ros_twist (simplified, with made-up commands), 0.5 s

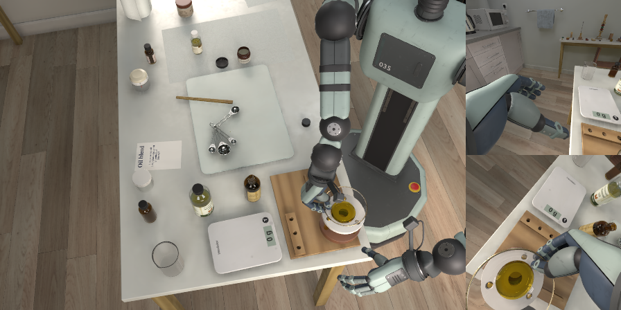R 508 38 129, -23 52 -82, 54 -64 -55, 1, tips 13 32 104, 18 46 105, 4 45 105, -11 40 102. L 626 179 218, -4 -73 -69, -100 6 0, 75, tips 12 5 105, 18 -83 106, 3 -83 106, -10 -83 103. Base. Camera 977 201 1196, -36 -37 -86, -63 78 -7

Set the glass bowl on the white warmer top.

right_twist: {linear: {x: 0.000, y: 0.000, z: 0.000}, angular: {x: 0.00, y: 0.00, z: 0.00}}
right_gripper: {position: 0.023}
right_thumb: {thumb_x: 0.000, thumb_y: -0.026, thumb_z: 0.001}
right_index: {index_x: -0.001, index_y: 0.025, index_z: 0.000}
right_middle: {middle_x: 0.000, middle_y: 0.026, middle_z: 0.002}
right_ring: {ring_x: 0.000, ring_y: 0.032, ring_z: 0.001}
left_twist: {linear: {x: 0.000, y: 0.000, z: 0.000}, angular: {x: 0.00, y: 0.00, z: 0.00}}
left_gripper: {position: 0.074}
left_thumb: {thumb_x: 0.000, thumb_y: 0.000, thumb_z: 0.000}
left_index: {index_x: 0.000, index_y: 0.000, index_z: 0.000}
left_middle: {middle_x: 0.000, middle_y: 0.000, middle_z: 0.000}
left_ring: {ring_x: 0.000, ring_y: 0.000, ring_z: 0.000}
cmd_vel: {linear: {x: 0.000, y: 0.000}, angular: {z: 0.000}}
